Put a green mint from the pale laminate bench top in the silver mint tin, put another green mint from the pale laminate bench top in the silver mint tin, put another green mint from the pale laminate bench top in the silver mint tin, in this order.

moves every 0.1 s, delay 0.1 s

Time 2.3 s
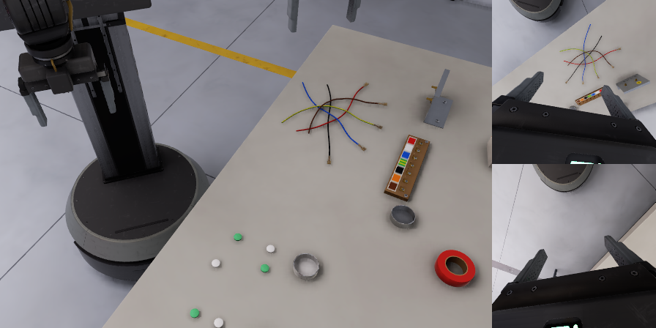C549 R423636397500600500596500528110e364546392 L535617439500600500596500528110e532529500

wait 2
L502500502499499500500
L506499504498498500500
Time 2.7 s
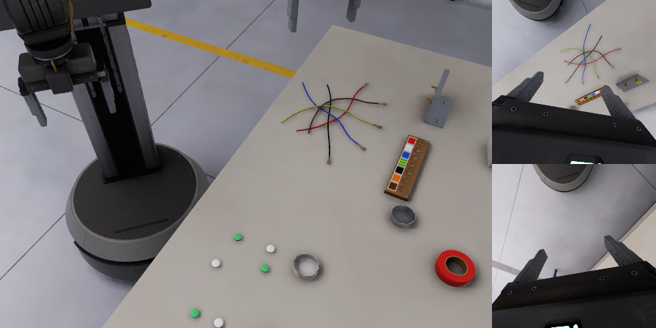C549 R423636397500600500596500528110e364546392 L535617439500600500596500528110e532529500

L511499507497497500500
L514500510497496500500
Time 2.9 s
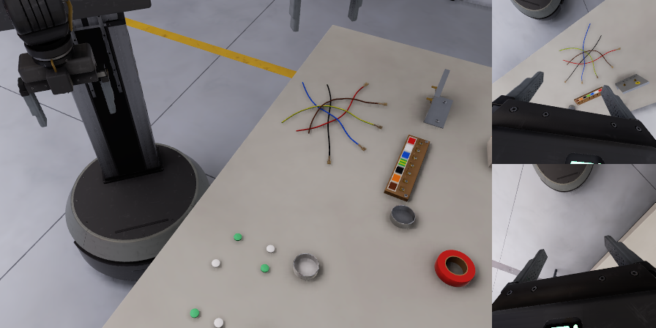C549 R423636396500600500596500528110e364546392 L536617440500600498596501530110e533530502

L517501512496496499500e505507522
L520502514494495499500e506509527
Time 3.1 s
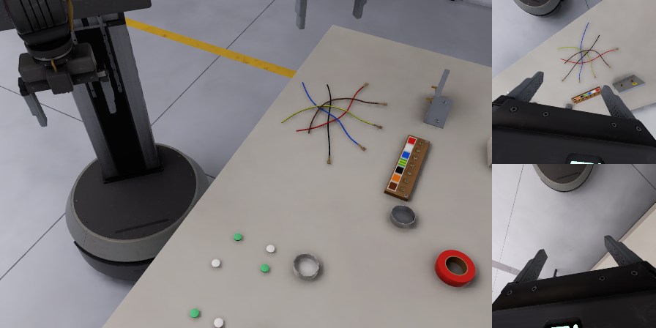C549 R423636397500600500596500528110e364546392 L541617443500600495594502533110e535532508

L521504516493494500500e508513531
L522508518493493501500e510519533
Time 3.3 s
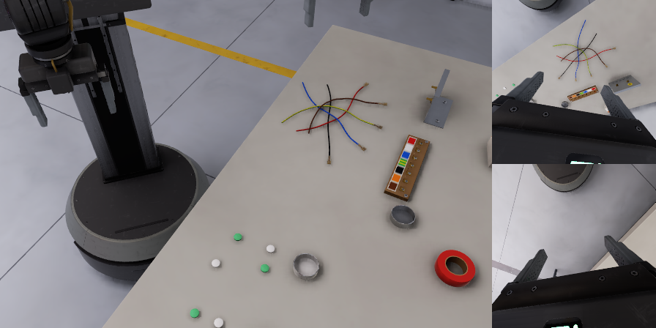C549 R423636396500600500596500528110e364546392 L545618446500599490593503537110e537535514

L522512518493493501500e511525533
L520516517492494502500e511530533
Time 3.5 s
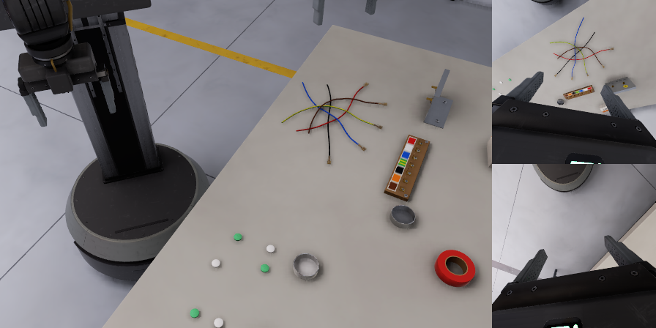C549 R423636397500600500596500528110e364546392 L548619449500599486592506540110e538537517

L517520514492494502500
L513525511492495503500
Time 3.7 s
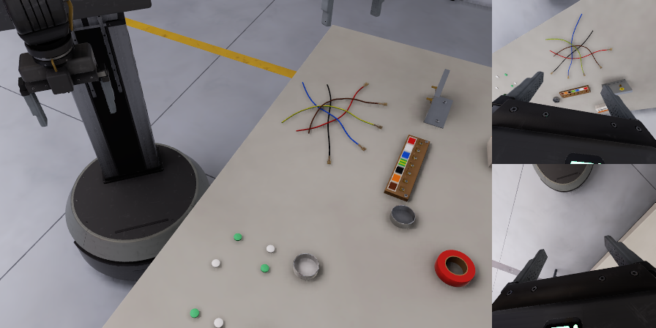C549 R423636397500600500596500528110e364546392 L552623452499598480590510543110e540543524

L509529507492496503500
L504532501493498503500e513547517
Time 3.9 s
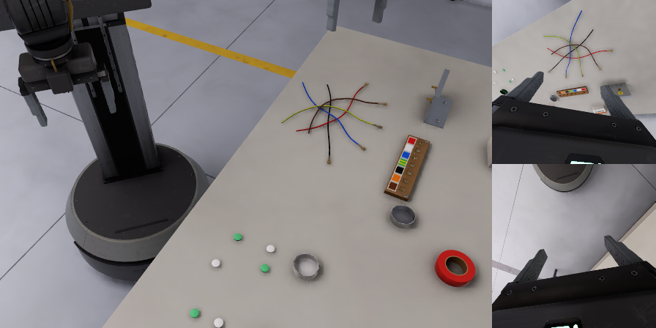C549 R423636397500600500596500528110e364546392 L555628454497597475588514546110e543551530

L499534493493500503500e513550510
L494536485493502503500e513552503
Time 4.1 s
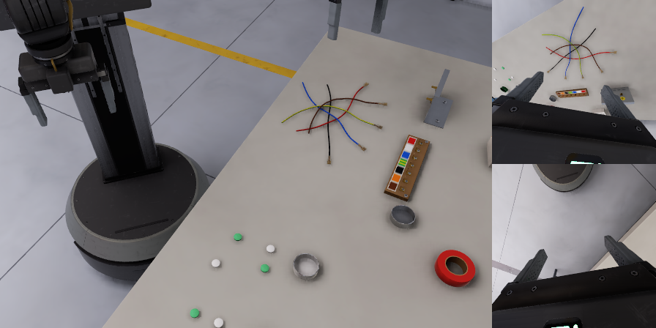C549 R423636397500600500596500528110e364546392 L555637453495595469587520545110e547565535

L489535478493503503500e511549494
L483532472494505503500e511547487
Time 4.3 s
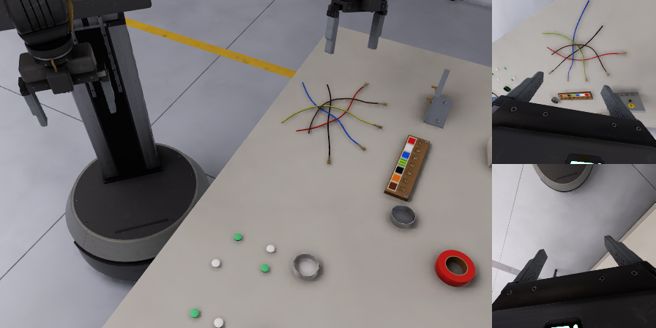C549 R423636397500600500596500528110e364546392 L554642451492593465587523543110e548570535

R499500500 L478529466494507502500e511544479
L475523460494509500500e509540474
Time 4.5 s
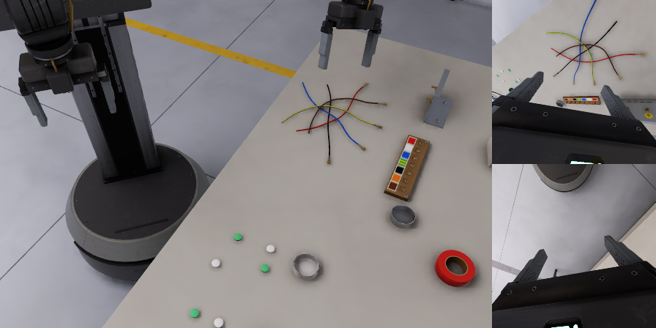C549 R423636397500600500596500528110e364546392 L550649445489592462588527539110e550580533

L472519456494511498500e508535467
L471514455495512497500e506528462
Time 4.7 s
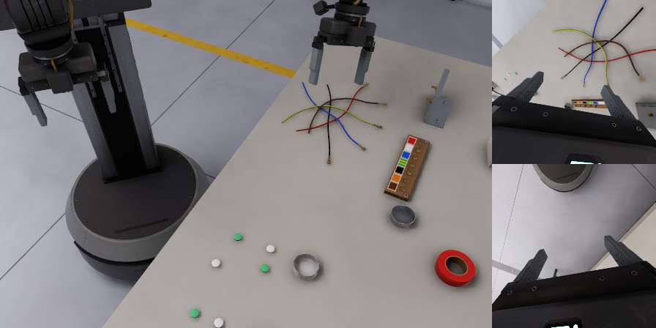C549 R423636397500600500596500528110e364546392 L545653436486590458591528531110e552588527

L471508454495512496500e505518459
L471503455496512495500e503513456
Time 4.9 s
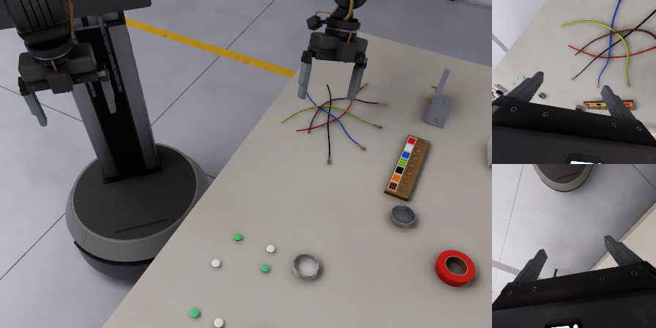C549 R423636397500600500596500528110e364546392 L539656427485589457594527522110e553594520

L472498457496512493500e501508457
L473495460496512492500e499504457
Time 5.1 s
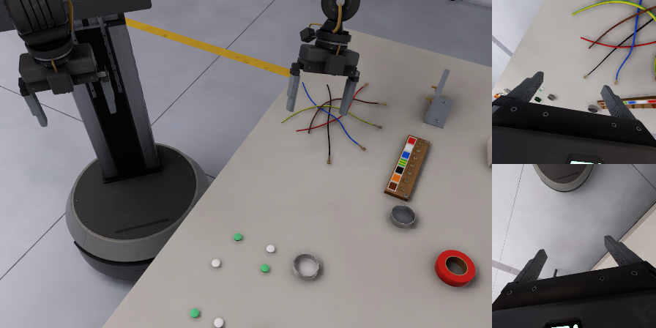C549 R423636397500600500596500528110e364546392 L533656418484588456596524514110e553597511

L475493464496511492500e498499461
L478490467496511492500e497494463
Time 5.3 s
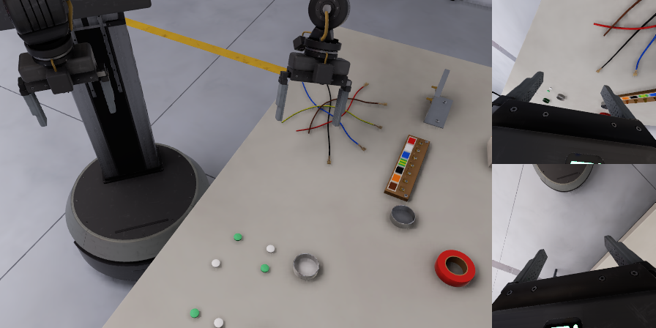C549 R423636397500600500596500528110e364546392 L528655410485588454598519505110e553598502

L481489471497510492500e497491469
L484489475497508492500e496490471
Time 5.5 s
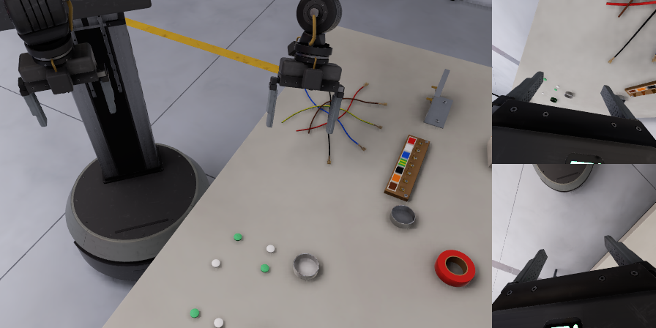C549 R423636397500600500596500528110e364546392 L522653402487587453599512495110e552596491

L486490479497507492500e496492476
L489491483498506493500e496493480
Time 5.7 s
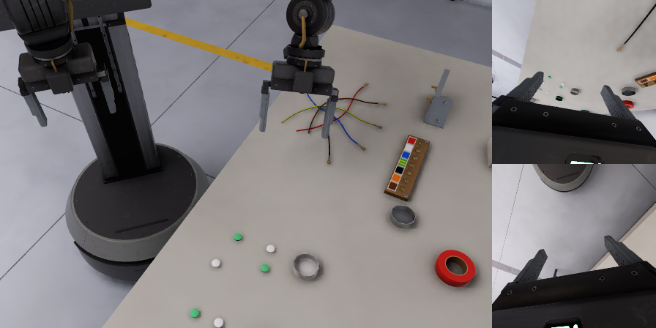C549 R423636397500600500596500528110e364546392 L520651399489587452599508491110e552595488

L492492487498505495500e497493486
L495494491499503496500e498494490
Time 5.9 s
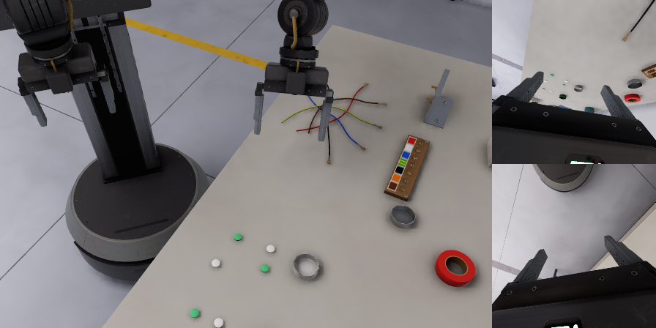C549 R423636397500600500596500528110e364546392 L518649396491587451599503487110e551594484

L497497496e499497495
Le499497496
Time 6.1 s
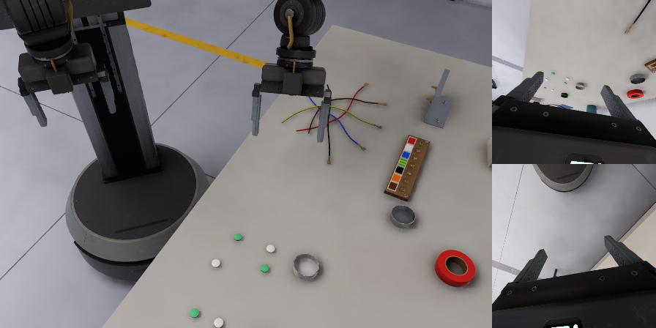C549 R423636397500600500596500528110e364546392 L517648394492587451599500485110e550592482

hold
hold
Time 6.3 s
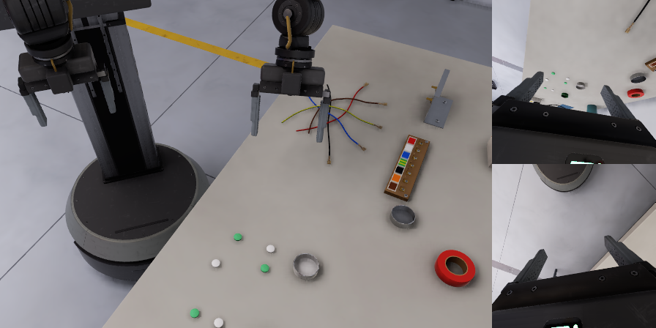C549 R423636397500600500596500528110e364546392 L517648394493587451599500485110e550592481

hold
hold
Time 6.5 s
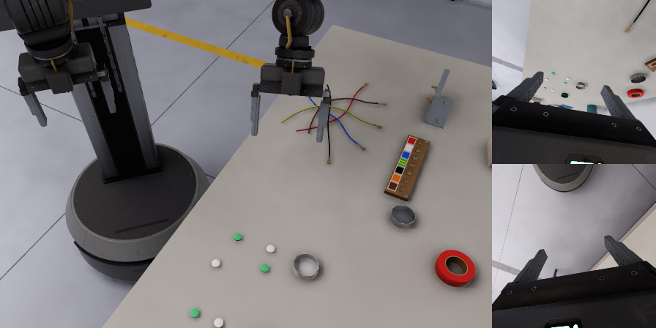C549 R423636397500600500596500528110e364546392 L517648394493587451599500485110e550592481

L494504490500499500460
L487508480501498500460
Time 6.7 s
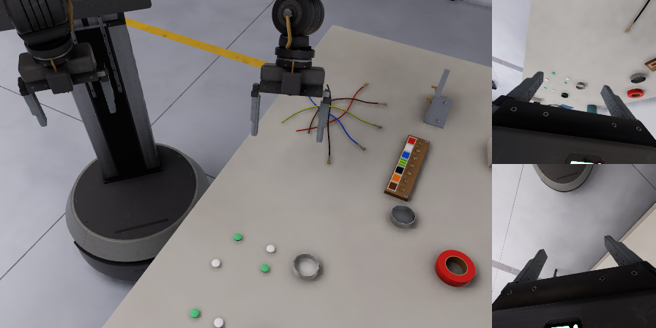C549 R423636397500600500596500528110e364546392 L517648394493587451599500485110e550592481

L480512469502496500460
L477514462502495499460
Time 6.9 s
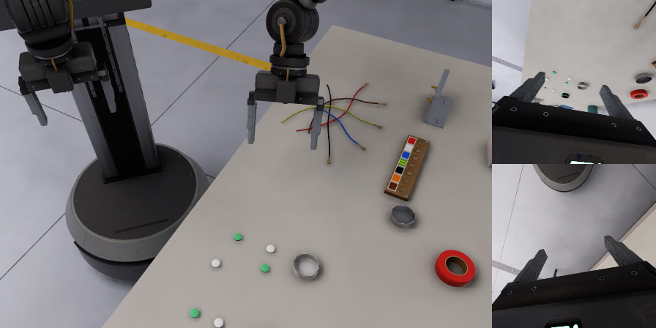C549 R423636397500600500596500528110e364546392 L514650389493587451599500487097e548593477

L475516458503495499460
L475516459503494500460
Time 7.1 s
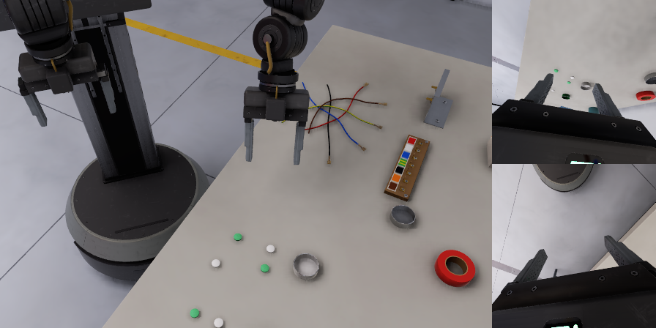C549 R423636396500600500596500528110e364546392 L509654381495588453600500491069e545594468

L476517460502494500467
L476519461502494499500
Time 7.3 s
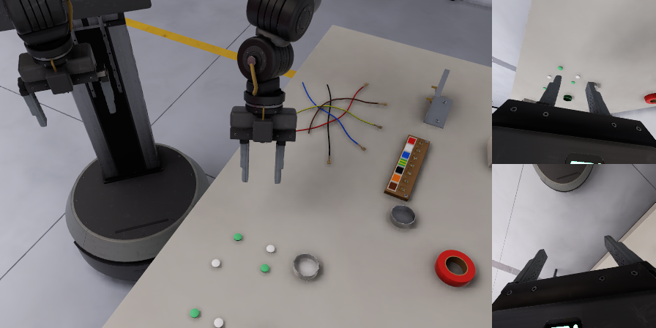C549 R423636396500600500596500528110e364546392 L504657373497589455600501495040e539595457

L478522465502495499500
L482523470502496500500
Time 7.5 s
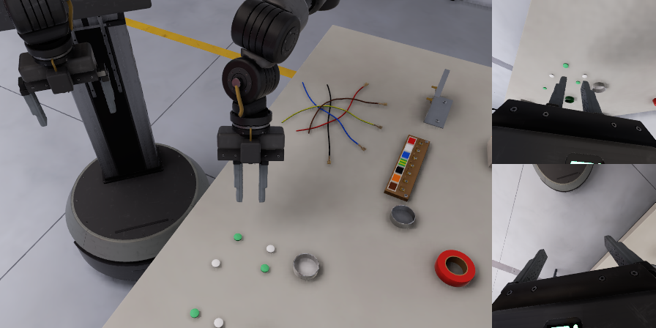C549 R423636397500600500596500528110e364546392 L499661365499590456600500499028e532597448

L488521480501497500500
L494515489
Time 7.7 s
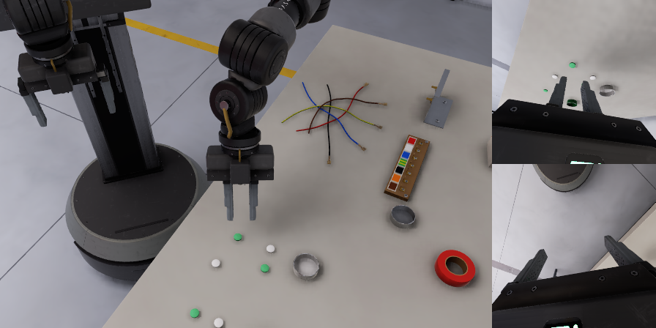C549 R422636396500600500596500528110e364546392 L495666359500591458600500501028e526599442

L498510496
L499507499
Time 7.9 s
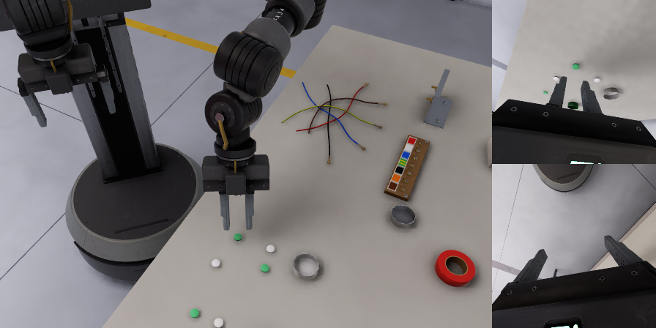C549 R422636396500600500596500528110e364546392 L494669357501591458600500502028e523601439

hold
hold
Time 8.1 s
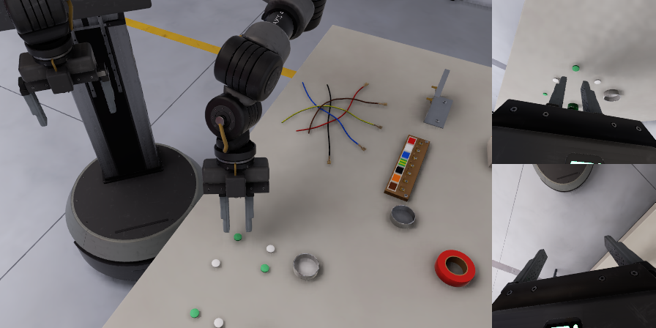C549 R423636397500600500596500528110e364546392 L494670357501591458600500502028e523602439

hold
hold
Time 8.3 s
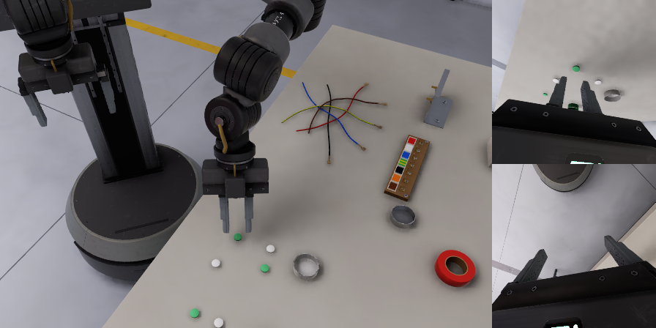C549 R423636396500600500596500528110e364546392 L494670357501591458600500502028e523602439

hold
L500509500
L500519499e498508500
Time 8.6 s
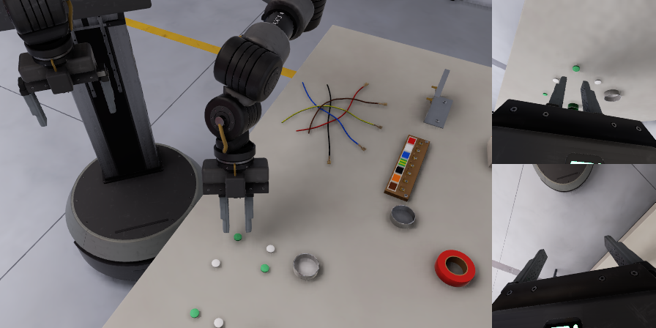C549 R423636397500600500596500528110e364546392 L494670357501591458600500502028e523602439

L500521500e498508500
L500515500
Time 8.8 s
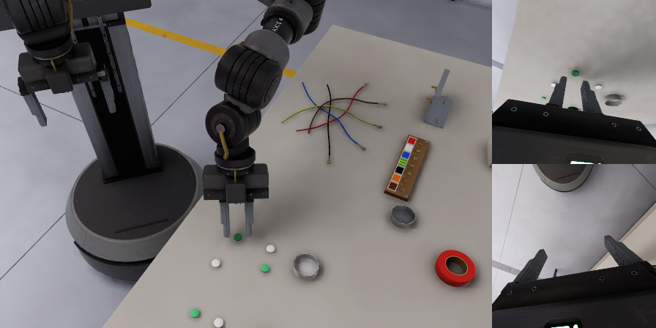C549 R423636396500600500596500528110e364546392 L494676357501591458600500502028e522604439

L500508500
hold
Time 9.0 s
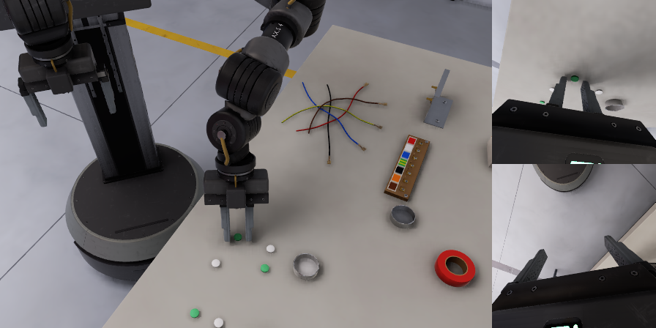C549 R423636396500600500596500528110e364546392 L494678357501591458600500502028e522605439

hold
L499500501500500500484
hold
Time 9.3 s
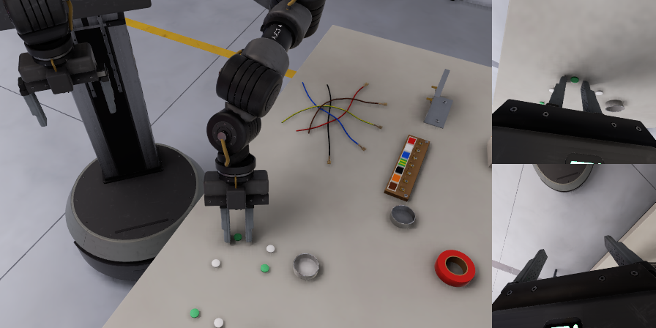C549 R423636397500600500596500528110e364546392 L494678357501591458600500502028e522606439

L500500500
hold
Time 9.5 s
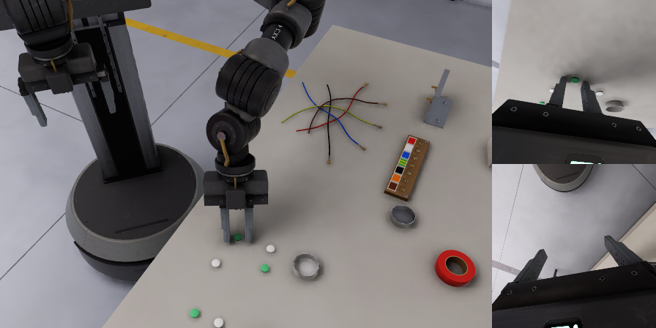C549 R423636397500600500596500528110e364546392 L494678357501591458600500502028e522606439

hold
L500499500500500500496
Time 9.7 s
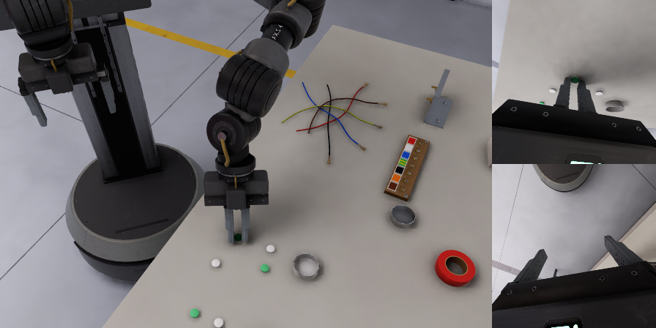C549 R423636397500600500596500528110e364546392 L494678357501591458600500502014e522606439

hold
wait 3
L503488501500499500500
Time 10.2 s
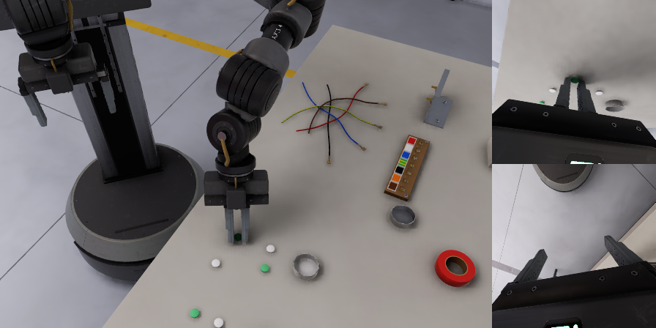C549 R423636397500600500596500528110e364546392 L494678357501591458600500502014e522606439

L508476501500498500500
L522468503500497500500
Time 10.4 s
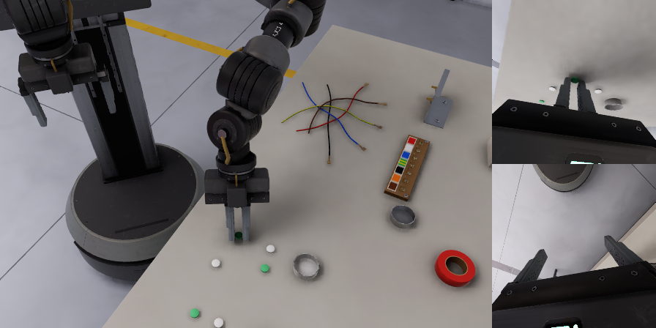C549 R423636396500600500596500528110e364546392 L495675357501591458600500503014e523605440

L535471505500496500500
L548477506500495500500
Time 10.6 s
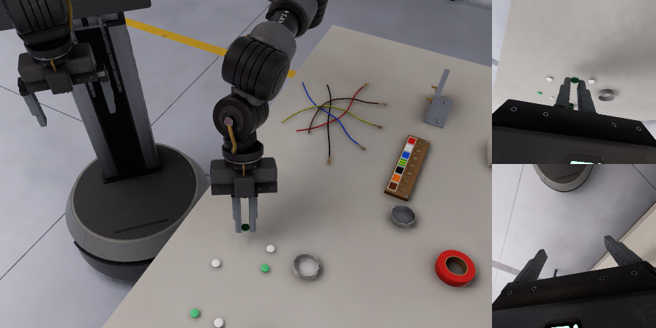C549 R422636397500600500596500528110e364546392 L502667358503590457600500506014e526600442

L552487507500495500500
L555494507500495500500
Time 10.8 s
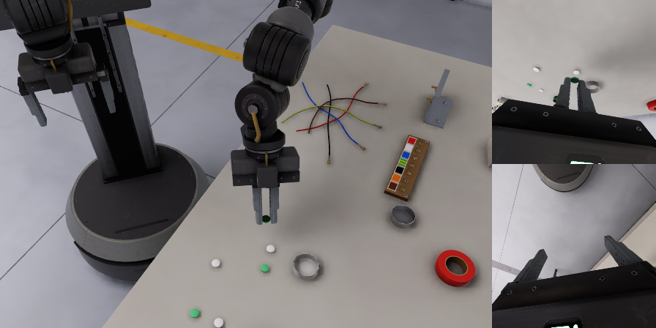C549 R423636397500600500596500528110e364546392 L512664359504591458600500509014e530598445

L555498506500495500500e512493513
L554500506500495500500
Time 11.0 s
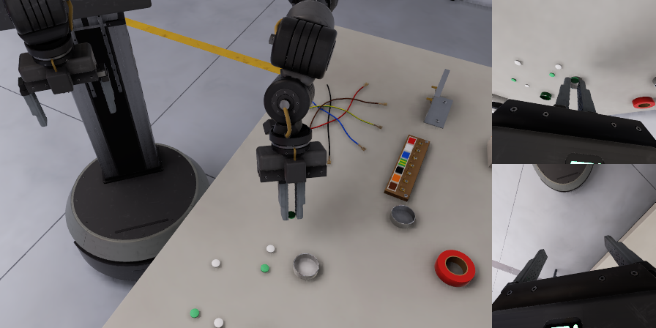C549 R423636397500600500596500528110e364546392 L521664360505591458599500512014e531597447

L555499507500494499500
L554499507500494500500
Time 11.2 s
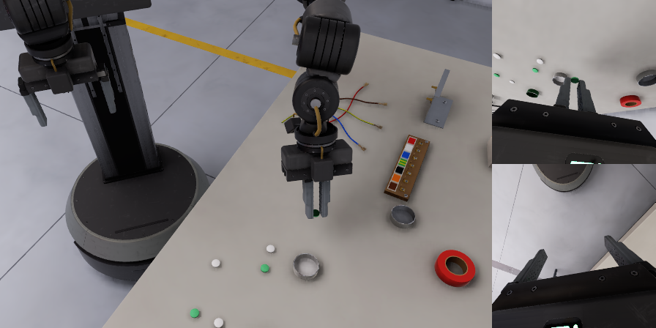C549 R423636397500600500596500528110e364546392 L532664361506591458599500515014e533596449

L555499507500495500500
L555500507500495500500
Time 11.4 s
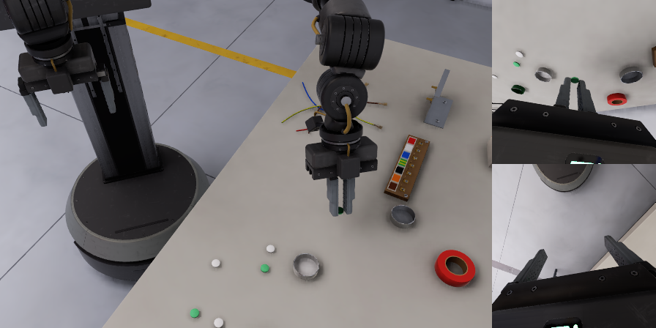C549 R423636397500600500596500528110e364546392 L543664362508591459598501519014e534595451

L554501507500495499500
L550503506500495499500
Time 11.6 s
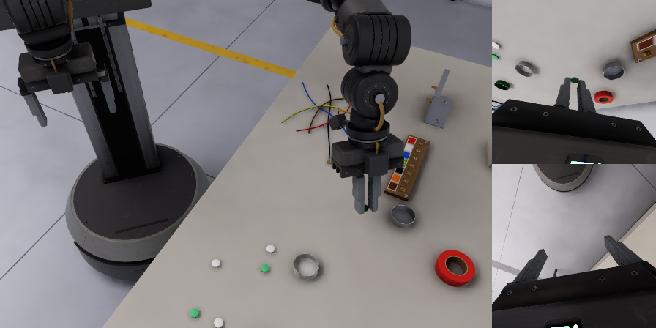C549 R423636397500600500596500528110e364546392 L554664363509591459597501523014e535595451

L547505505500495499500
L534506503
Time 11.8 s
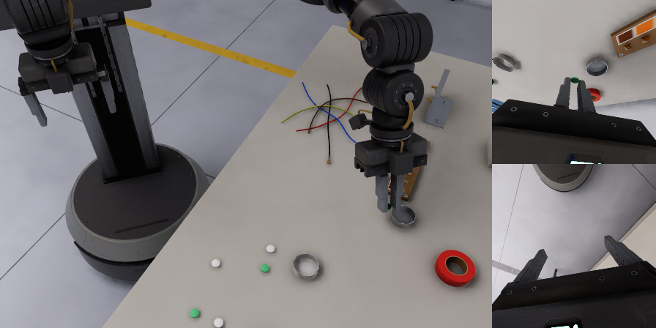C549 R423636397500600500596500528110e364546392 L565664365510591459597501526014e533594449

L523506502500498499500e479501476
L512505501
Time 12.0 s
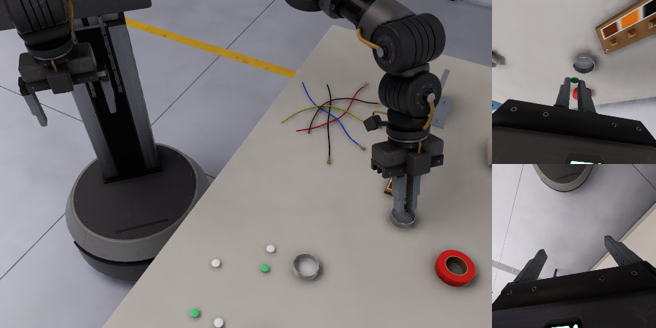C549 R423636397500600500596500528110e364546392 L571666365511591459596500527014e528594443

L506503500
L502502500
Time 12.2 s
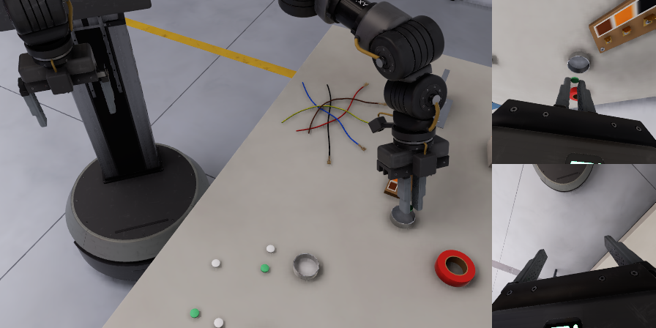C549 R423636396500600500596500528110e364546392 L573667365512591460596500528014e525595440

hold
hold
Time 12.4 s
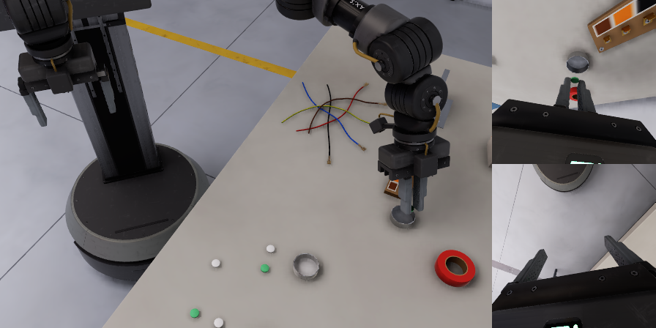C549 R423636397500600500596500528110e364546392 L574667365512591460596500528014e523595439

hold
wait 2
L500510500
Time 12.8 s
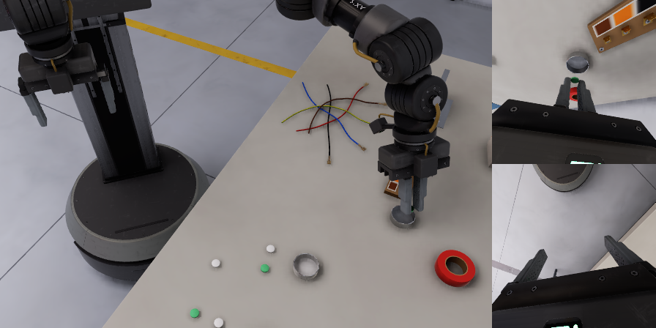C549 R423636397500600500596500528110e364546392 L574667365512591460596500528014e523595439

L500519499
L500519498
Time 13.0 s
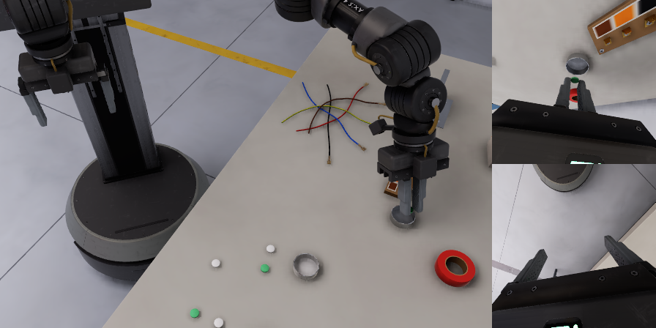C549 R423636397500600500596500528110e364546392 L573670366512591460596500528014e523596438

L501510498499500500514
L501504500
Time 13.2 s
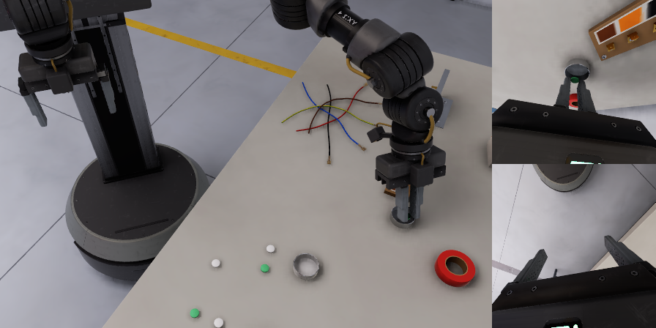C549 R423636396500600500596500528110e364546392 L574674365512591460596500528014e521600437

L500501501500500500500
hold
